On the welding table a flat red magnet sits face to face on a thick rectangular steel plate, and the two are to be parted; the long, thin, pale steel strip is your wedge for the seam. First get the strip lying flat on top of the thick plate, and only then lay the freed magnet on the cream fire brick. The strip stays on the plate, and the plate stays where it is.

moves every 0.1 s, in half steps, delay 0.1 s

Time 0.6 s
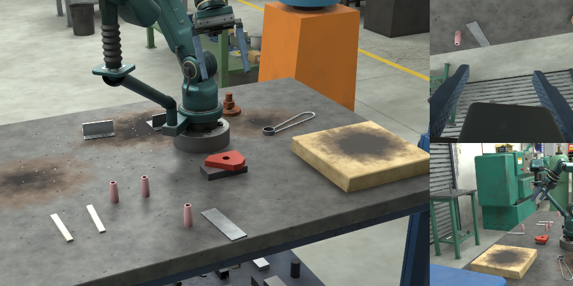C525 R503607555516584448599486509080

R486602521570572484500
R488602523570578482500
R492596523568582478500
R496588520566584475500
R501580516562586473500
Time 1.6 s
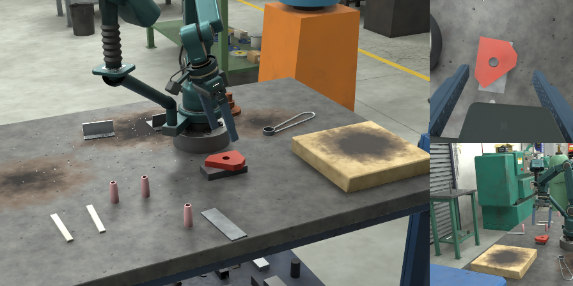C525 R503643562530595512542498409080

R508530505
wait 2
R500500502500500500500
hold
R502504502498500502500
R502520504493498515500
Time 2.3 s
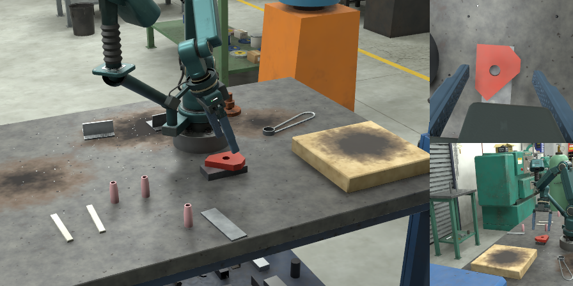C525 R504647562531594513538500408080

R505540508488494527500
R505552510488494527500
R507556509490496521500
R505548506
R506536502
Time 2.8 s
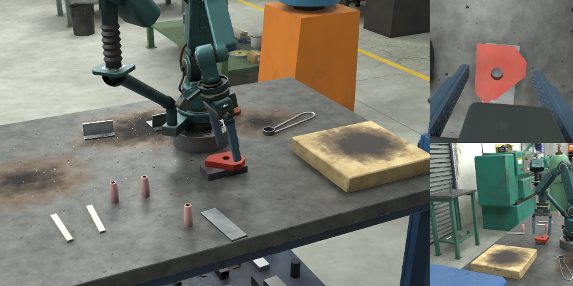C525 R505655564517598508541500409080

R502522502
hold
hold
R500500500
hold
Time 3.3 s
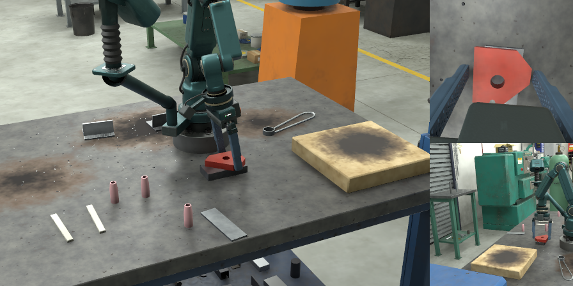C525 R505659564516598507541500409080

R500500500500500500460
R500500500500500500460
R500500500500500500460
R500500500500500500490
R500500500500500500490
R500500500500500500490
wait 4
R502498498508500503500
R502496498517500507500
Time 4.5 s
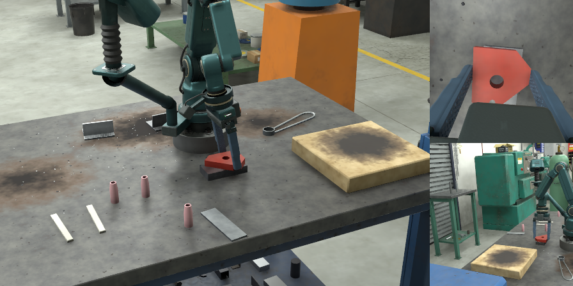C525 R505659564516598507541500409070

R504494496529500512500
R504492496537498517500
R502492496539498517500
R502494496537500517500
R502500496525500512500
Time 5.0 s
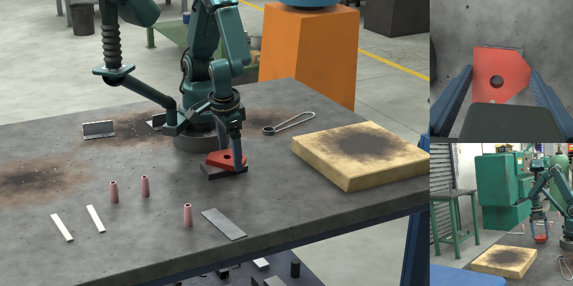C525 R506658563506596528540523411070

R502506496515500507500
R500510498
hold
hold
hold
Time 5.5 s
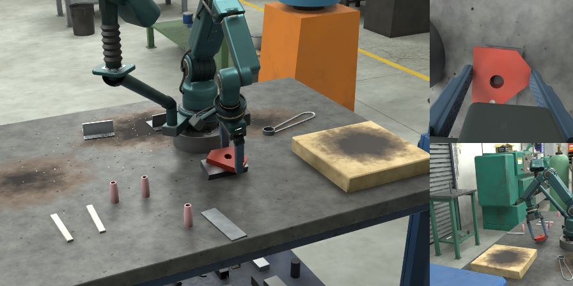C525 R506657563502593536539533414070

R502512496
R502514494
R505516490
R505518488
R507518485
R507518485
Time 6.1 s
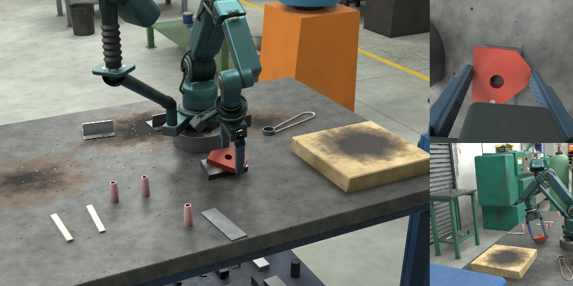C525 R507658562502592538539535414070

R507518485
R507518485
R507518485
R509518483
R509518483
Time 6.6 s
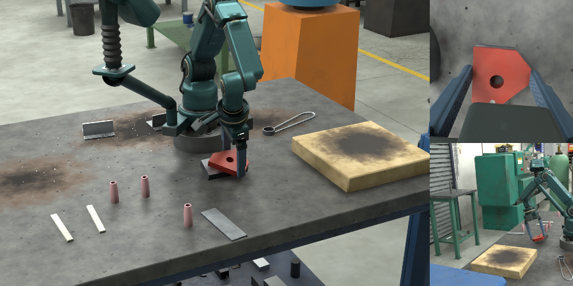C525 R507658560502592539538535415070

R509518483
R509518483
R509518483
R510518481
R510518481
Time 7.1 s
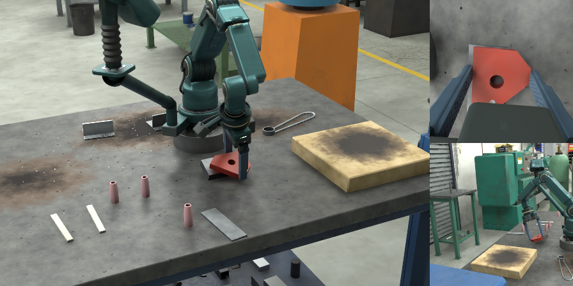C525 R508659558501592540538536415070

R510518481
R510518481
R510518481
R510518481
R510518481
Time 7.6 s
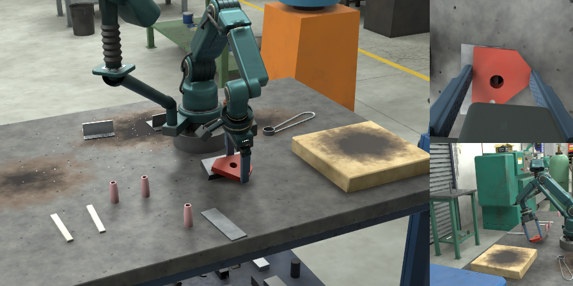C525 R509660556501592540538537415070

R508516481
R505508490
R505504490
R505496490
R505488488
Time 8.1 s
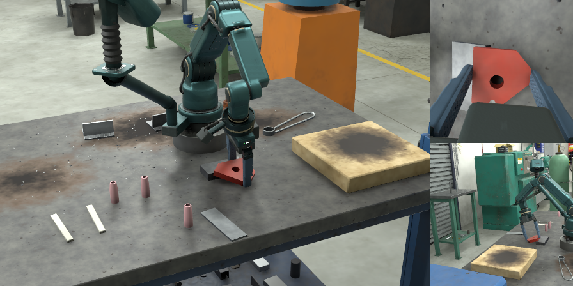C525 R511661553503593537539533414070

R505480490
R505476490
R502480494
R502486496
hold
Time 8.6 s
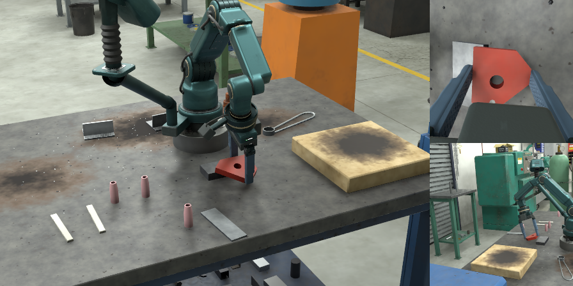C525 R511658551502593536539533414070

hold
hold
R494498496495528508500
R487498493491556517500
R481496488486582525500
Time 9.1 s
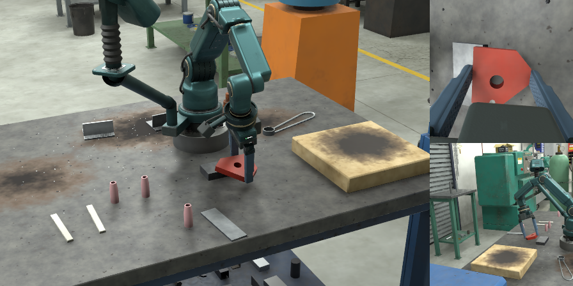C525 R511657551504594534527532409070

R477496486486596527500
R477496486486602529500
R475500486486606529500
R475502486484606529500
R473506486484606529500
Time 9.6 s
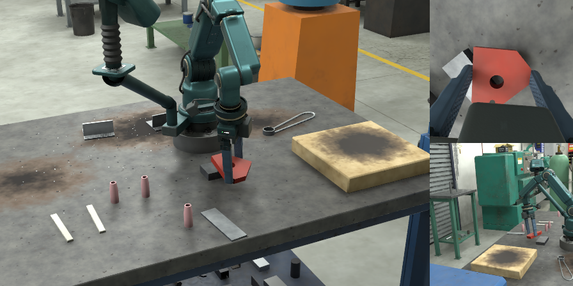C525 R506657548504598521456520413070

R473508486484606529500
R475512488484602527500
R481518490486578519500
R488520495491548511500
R496516498496522506500
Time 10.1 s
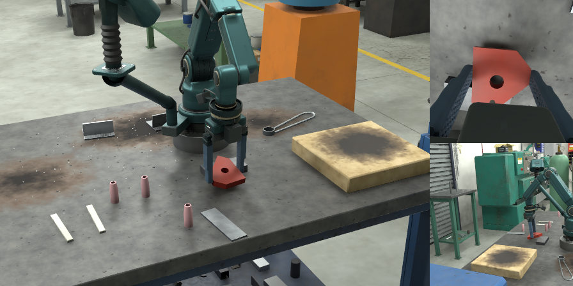C525 R501660546497599510411502455070

R498508500500508502500
R500502500
hold
hold
R500500500500500500511
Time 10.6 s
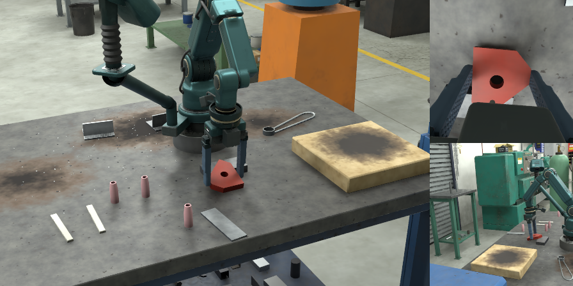C525 R501662546497599510409501458070

hold
hold
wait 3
R500478498
R502454496
R503422488498500498500
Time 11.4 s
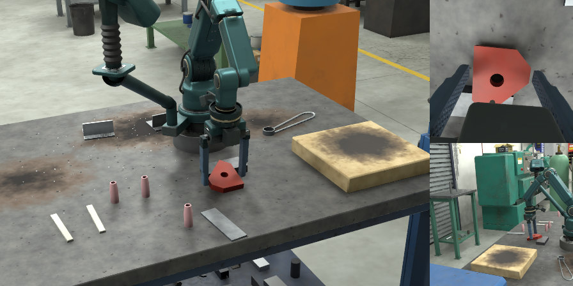C525 R501659545497599510409501458080

R502404474494500498500
R501410440485500491500
R500432402475498486500
R497464367466494479500
R497488349460490479500
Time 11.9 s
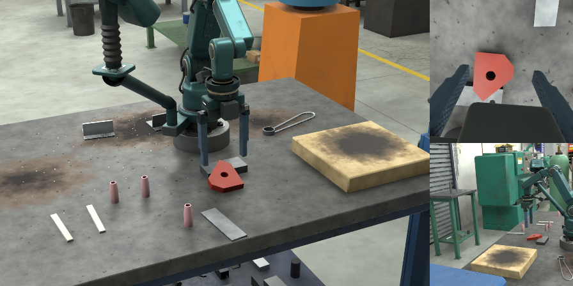C525 R501643532503600498410502457080

R497506347457488480500
R498516359459488485500
R499528392469490489500
R502534428481494492500
R501528462
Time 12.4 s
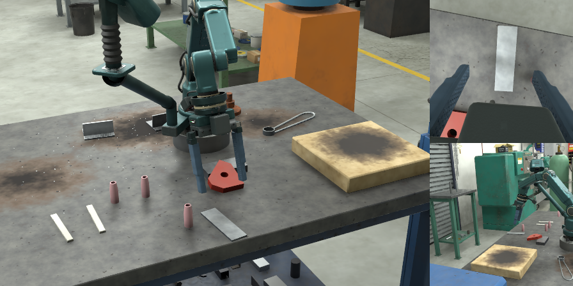C525 R501647507515596475413501450080

R501516482
R500506494498500500500
hold
hold
hold
R504516496500498500474
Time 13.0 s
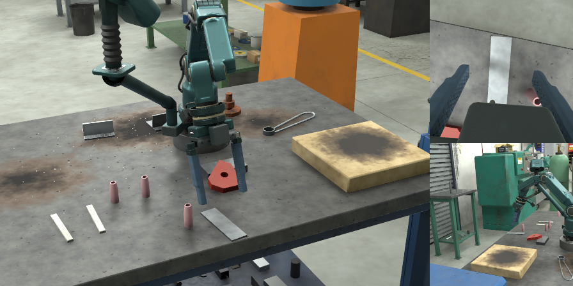C525 R501649504516595474414500450080

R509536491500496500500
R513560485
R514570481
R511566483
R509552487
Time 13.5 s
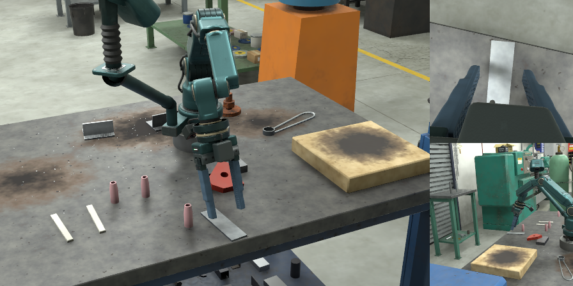C525 R503659501516595474415500448054

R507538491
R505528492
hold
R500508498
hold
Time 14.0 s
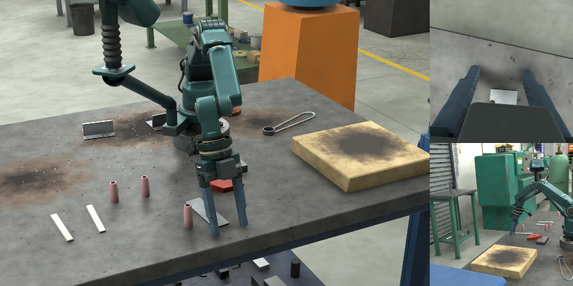C525 R504665500516595474415500448054

hold
R498482506500500500503
R493460511
R489438517
R486428519
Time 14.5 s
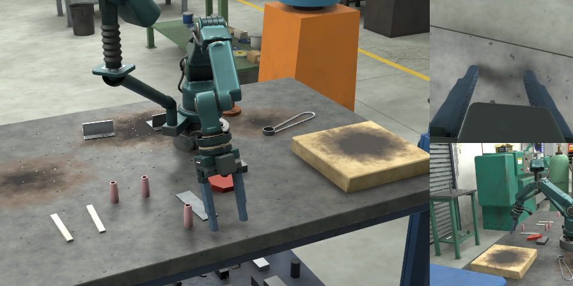C525 R503660501516595474415500448057

R488430519
R491440517
R493460511
hold
hold
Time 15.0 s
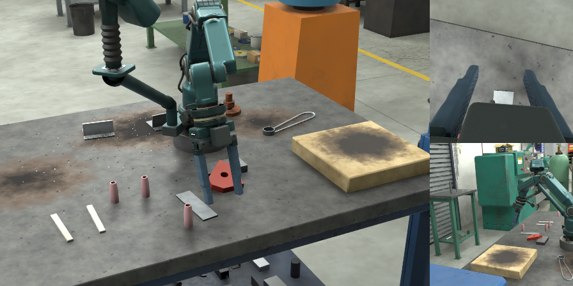C525 R501649504516595474414500448057

R500498500
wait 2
R487500489500516500500
R476500480500528500500
R476500480500528500500
R485500489500518500500
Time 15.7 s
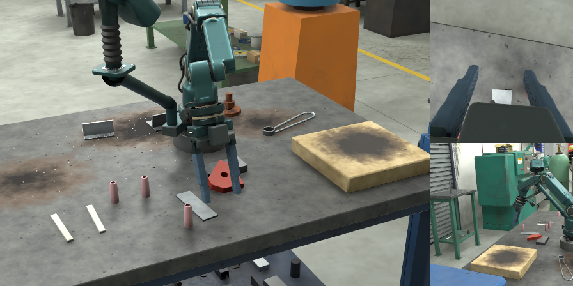C525 R499648503514595473410500456057

hold
hold
hold
R510500501500482500500
R518500501500466500500
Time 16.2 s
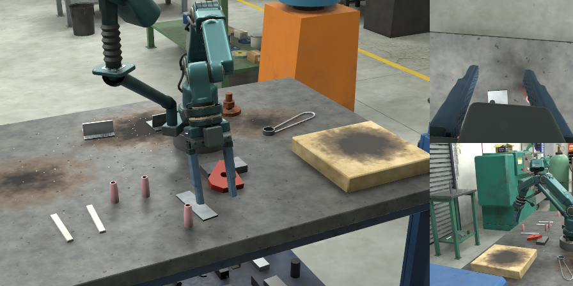C525 R498648502512595472408500461057

R524500502500454500500
R524500502498456500500
R518500501498468500500
hold
hold
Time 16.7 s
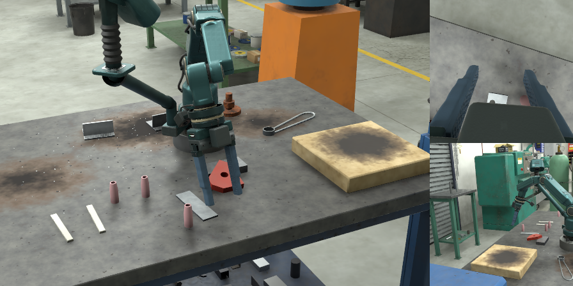C525 R502648502519595475422500438057

hold
hold
R516500503500498500500
R532500505500496500500
R532500505
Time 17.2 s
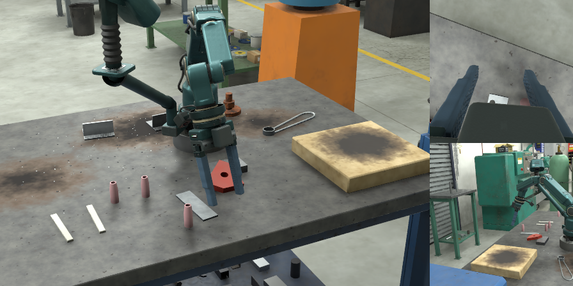C525 R504649502520595476423500436057

hold
hold
hold
hold
R480500520506504504500
R458500541511510507500
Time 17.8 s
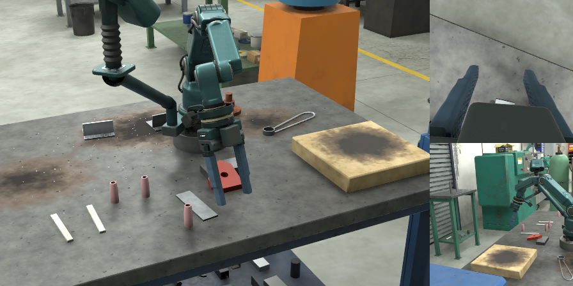C525 R506649503519595476423500436057

R435498563515516511500
R422498572519520514500
R424498570519520514500
R435500561517518511500
R458500541511512507500
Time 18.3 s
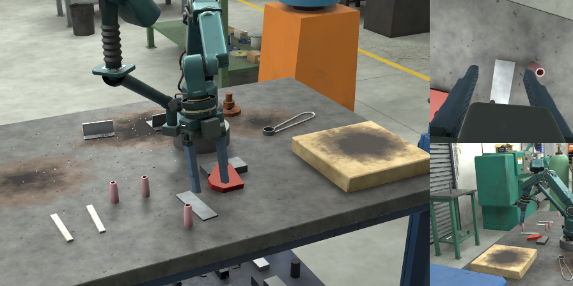C525 R492648516510599486416500446057

R478500520506506504500
R493500507
hold
hold
hold
R500518500500500500497
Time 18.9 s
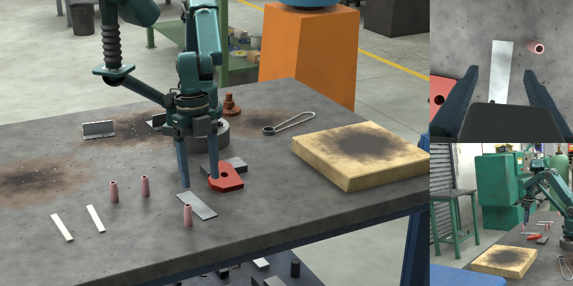C525 R489648519507599488415500448057

R500538500
R500562500
R500574498
R500568498
R500554498
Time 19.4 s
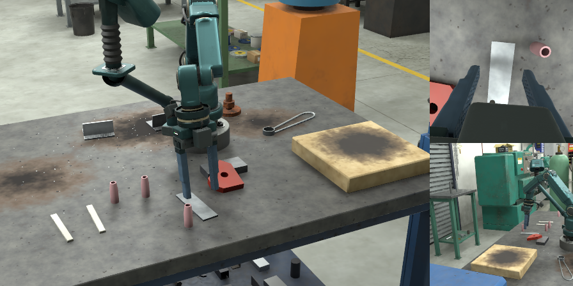C525 R489658519507599488415500448054

R502538498
R502528498
R502518498
hold
hold
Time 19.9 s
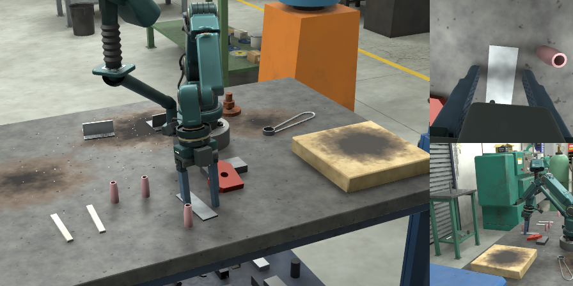C525 R490665519507599488415500448054

hold
R500502500500500500460
R500502500500500500460
R502502500500500500464
hold
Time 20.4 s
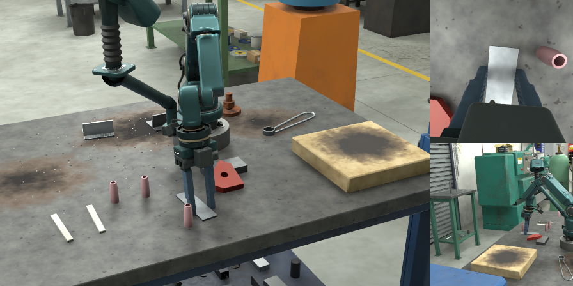C525 R490665519507599488415500448034

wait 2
R500478500
R500452502
R502418502500498500500
R507398511500490500500
R527402540502468500500
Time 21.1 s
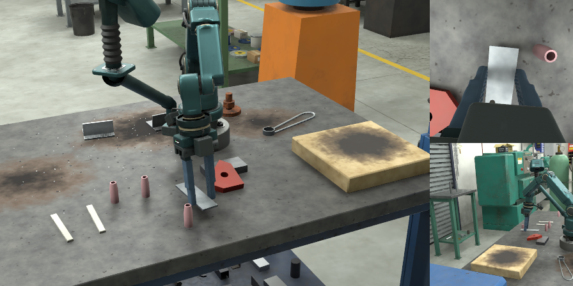C525 R490655519507599488415500447034

R544420574502442502500
R557454607504418502500
R558480623502404502500
R551496631504398500500
R543502634502394498500
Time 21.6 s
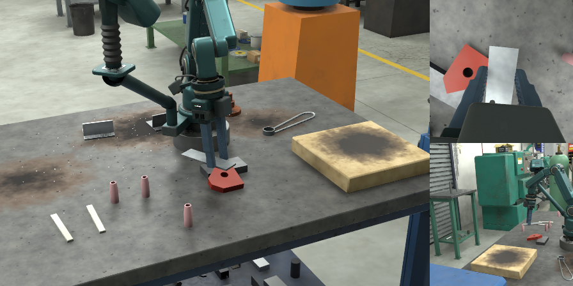C525 R500644538510599493454499411034

R531504633502394498500
R523506632502394498500
R512514625502398498500
R503526613502406498500
R497540582502430498500
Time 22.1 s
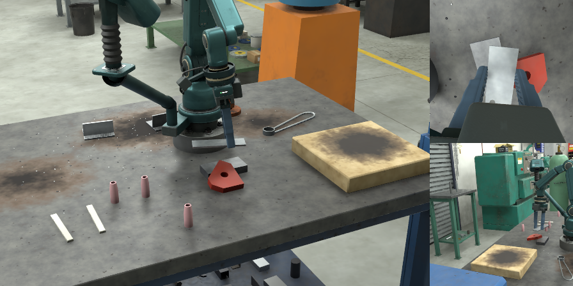C525 R505646564513599503524500403034

R496546548502458498500
R498536520
R500520506500494500500
hold
hold
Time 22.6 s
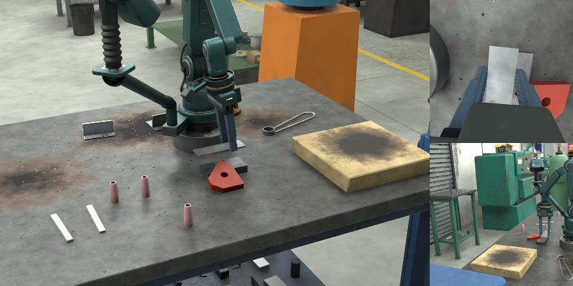C525 R505653570513599506542500409034

hold
R500514500
R500530500
R500542498
R500540496
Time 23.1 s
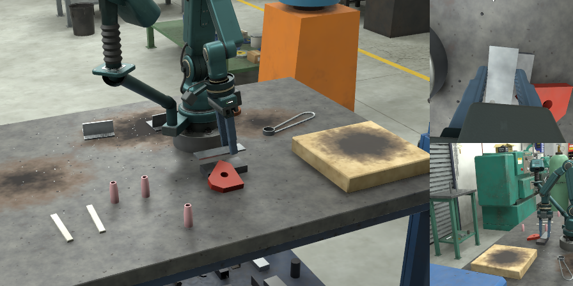C525 R505656570513599506542500409034

R503528490
R505516486
R507506485
R507502485
hold
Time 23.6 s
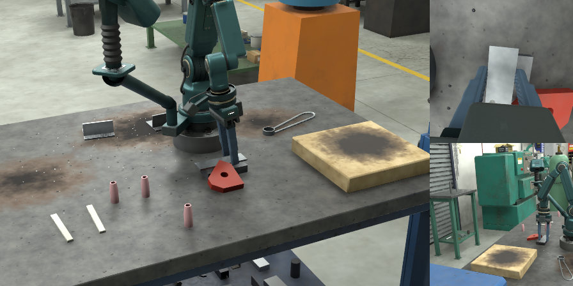C525 R506660568513599506542500409034

hold
hold
R500498498
hold
hold
R500500500500500500515
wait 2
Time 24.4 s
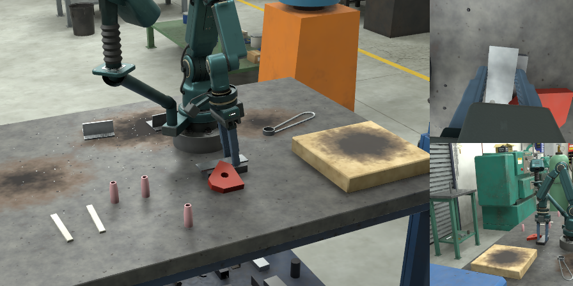C525 R507660567513599506542500409049

hold
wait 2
R498476498500500500531
R496454496500504500500
R491438485500526502500
R488440477500552504500
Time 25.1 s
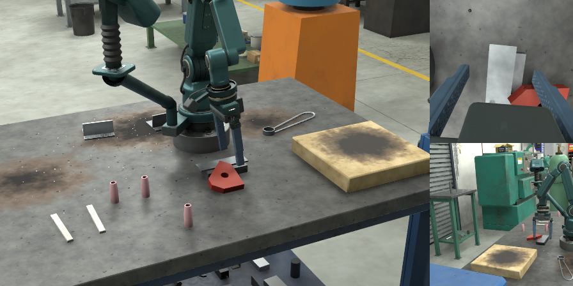C525 R506655566513599505539500408080

R487458467500578504500
R487476461500594504500
R489492459500600502500
R490498457500604502500
R490500457498604500500
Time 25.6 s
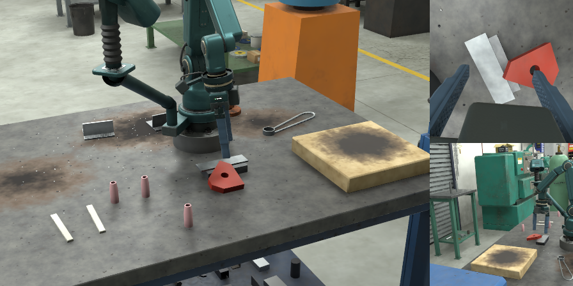C525 R503649559512599498478500402080

R488498457498604500500
R488498457498604498500
R488498457498600496500
R491500463496588496500
R493500469496570496500
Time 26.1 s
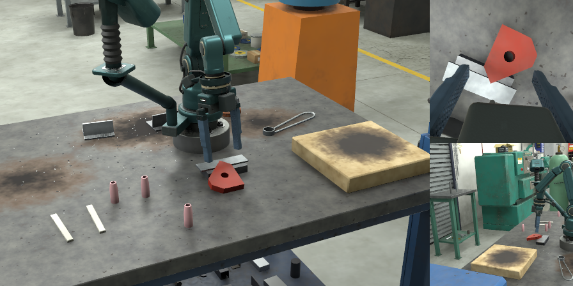C525 R501649550508599489419500441080

R496500482498544498500
hold
hold
hold
hold
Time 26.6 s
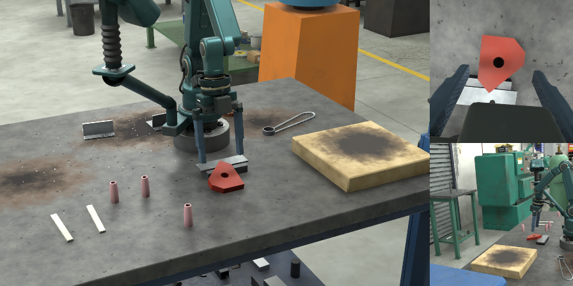C525 R500649548507599487410501457080

R500518496498502500500
R503538490
R505554488
R505558488
R505550492
R502540494
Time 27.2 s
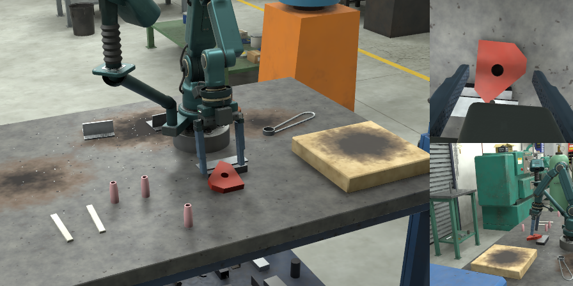C525 R501657546507599486409500458080

R502524496
R500512498
hold
hold
hold
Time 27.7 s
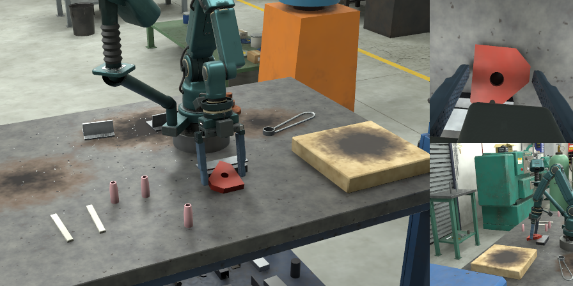C525 R501661545507599486409500458080

R500500500500502500460
R500500500500502500460
R500500500500500500460
R500500500500500500490
R500500500500500500490
R500500500500500500490
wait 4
R500476500
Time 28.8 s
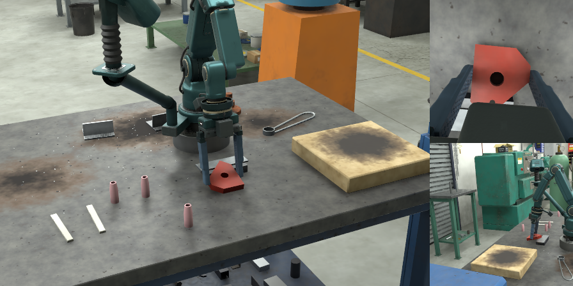C525 R501661545507599486409500459070

R502448498
R508414497498498498500
R523396494496494498500
R559406489492482497500
R600428484490468495500
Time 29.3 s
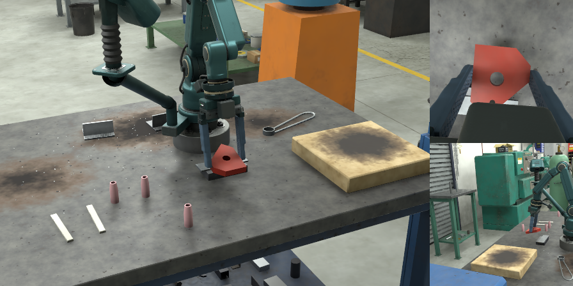C525 R504646544508598484410500456070

R637460489489458493500
R659480499487452491500
R667494516487452489500
R668498530487450487500
R665500546489452487500
